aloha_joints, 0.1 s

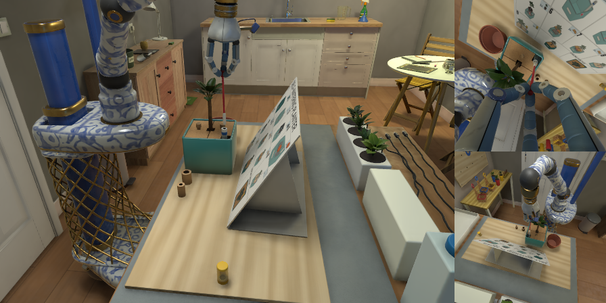R joints -120 -41 -112 61 -33 104 86, 496 -210 347, -8 8 -99, 0 -100 -8, 5, tips 0 -9 146, 9 5 147, -10 5 147. Torso joints 533. Base. Camera 623 -1108 583, -11 87 -48, 99 12 -2
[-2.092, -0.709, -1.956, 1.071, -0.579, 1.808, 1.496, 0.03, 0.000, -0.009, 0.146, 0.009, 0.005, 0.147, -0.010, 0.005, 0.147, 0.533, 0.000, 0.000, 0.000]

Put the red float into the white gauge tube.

[-2.089, -0.710, -1.956, 1.078, -0.578, 1.801, 1.499, 0.00, 0.000, -0.002, 0.142, -0.002, -0.001, 0.140, 0.001, -0.001, 0.140, 0.533, 0.000, 0.000, 0.000]
